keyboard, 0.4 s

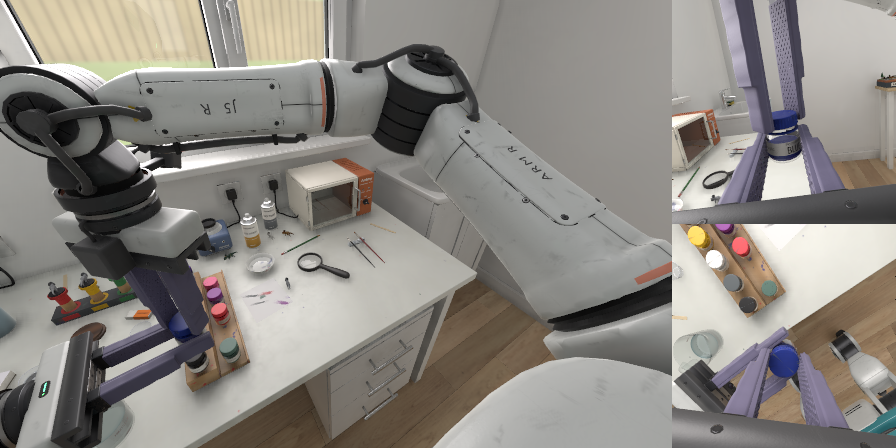R -206 294 207, 0 100 0, 98 0 -20, 35. L -197 329 213, 82 0 57, 57 0 -82, 36. Base. Head -35 34. Camera 581, 0 56 83, 100 0 0

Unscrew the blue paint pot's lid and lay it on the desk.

R> r1 q47 x10 L> x35
